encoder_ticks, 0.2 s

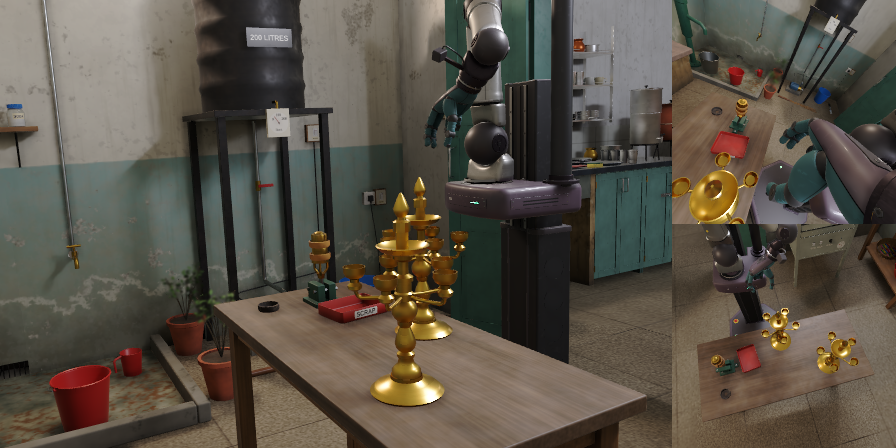R joints -5 1 53 112 151 -95 -21, 298 163 428, 24 0 -97, -2 -100 0, 61, tips 15 9 124, 24 85 125, 7 85 125, -10 40 66, -21 39 60. Torso joints 736. Base. Camera 1010 1392 462, -34 -93 -15, -94 35 -5
1995,2063,2656,3321,3764,966,1810,61,15,9,124,24,85,125,7,85,125,-10,40,66,-21,39,60,736,0,0,2048

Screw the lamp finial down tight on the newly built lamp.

1997,2051,2655,3327,3767,970,1802,61,15,9,124,24,86,125,7,85,125,-10,40,66,-21,39,60,736,0,0,2048
